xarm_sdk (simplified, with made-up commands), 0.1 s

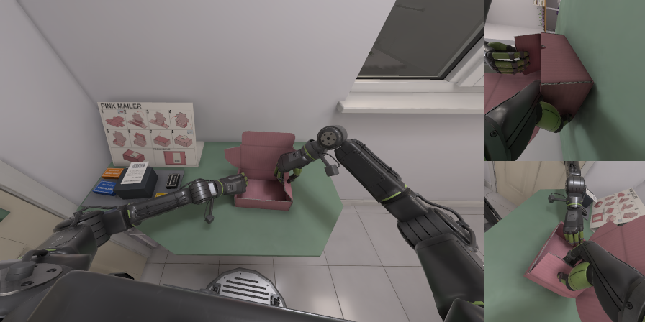R 460 -102 905, -1 -8 -100, -6 99 -8, 1, tips 15 39 123, 21 54 124, 5 55 124, -13 55 122, -27 61 110. L 484 82 805, 71 1 -70, -10 99 -10, 4, tips 15 -34 124, 19 -52 124, 5 -54 125, -13 -55 122, -28 -57 109. Base. Head 9 49. Camera 97 10 1404, 65 10 -75, 15 -99 0
right.set_servo_cartesian([460.0, -102.1, 904.7, -175.2, -0.7, -176.8])
right.set_gripper_position(9)
right.move_thumb(15.3, 38.9, 123.4)
right.move_index(21.2, 54.4, 123.9)
right.move_middle(4.6, 55.4, 123.6)
right.move_ring(-13.1, 55.2, 121.7)
right.move_little(-27.4, 60.9, 110.1)
left.set_servo_cartesian([484.0, 81.9, 805.2, -172.1, 45.1, -168.3])
left.set_gripper_position(33)
left.move_thumb(14.8, -33.8, 123.5)
left.move_index(19.1, -51.5, 124.2)
left.move_middle(4.6, -53.5, 124.6)
left.move_ring(-12.6, -55.3, 122.1)
left.move_little(-27.6, -57.4, 109.1)
base.move(0.0, 0.0, 0.0)
head.move(8.5, 48.6)

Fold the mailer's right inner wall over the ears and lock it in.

right.set_servo_cartesian([461.6, -100.7, 903.6, -175.8, -0.1, -177.0])
right.set_gripper_position(58)
right.move_thumb(15.3, 35.4, 123.5)
right.move_index(21.2, 57.9, 123.9)
right.move_middle(4.6, 59.5, 123.6)
right.move_ring(-13.1, 59.2, 121.7)
right.move_little(-27.4, 62.9, 110.1)
left.set_servo_cartesian([485.3, 83.6, 796.5, -171.5, 47.0, -168.0])
left.set_gripper_position(0)
left.move_thumb(20.0, -69.5, 105.6)
left.move_index(19.8, -33.5, 115.2)
left.move_middle(4.9, -43.9, 119.7)
left.move_ring(-11.9, -49.8, 119.1)
left.move_little(-27.7, -56.7, 109.2)
base.move(0.1, -0.1, 0.0)
head.move(8.4, 48.7)
